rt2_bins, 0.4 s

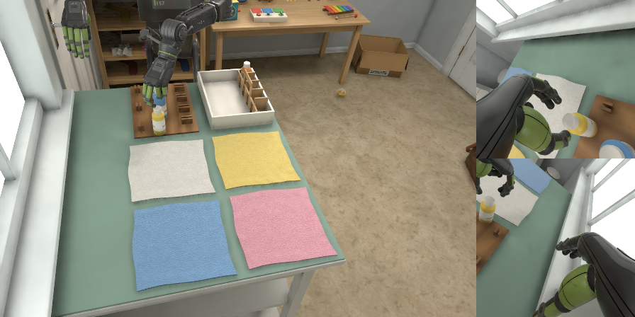R 500 -299 1062, 0 0 -100, 100 0 0, 96, tips 15 -12 123, 21 106 124, 4 106 125, -13 107 122, -28 104 102. L 667 -86 954, 1 0 -100, -82 57 0, 43, tips 15 -18 124, 23 -76 125, 6 -76 125, -10 -40 66, -21 -40 60. Base. Camera 1691 -54 1682, -69 18 -70, 18 98 7

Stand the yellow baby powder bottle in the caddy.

0 128 128 128 128 128 128 0 128 128 128 128 128 128 128 128 128 128 128 128 128 128 128 128 128 122 128 128 128 141 128 128 128 128 129 128 128 128 128 128 128 128 128 128 128 128 128 128
